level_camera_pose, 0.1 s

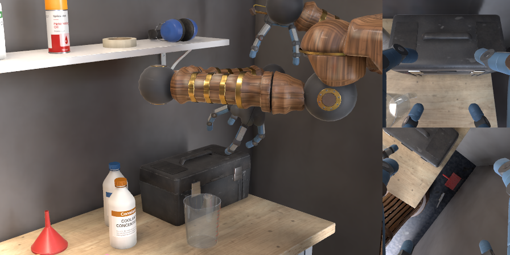R 311 254 2015, -15 99 3, 81 11 58, 195, tips 0 -110 179, 109 0 179, 0 109 179, -109 0 179. L 131 503 1792, -43 79 44, 12 -44 89, 130, tips 0 74 179, 74 0 179, 0 -75 179, -75 0 179. Camera 1708, 0 26 97, 100 1 0
R578564754485599503581511558195t500500500i500500500m500500500r500500500 L533626698457579544512456589130t500500500i500500500m500500500r500500500

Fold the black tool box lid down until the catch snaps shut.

done
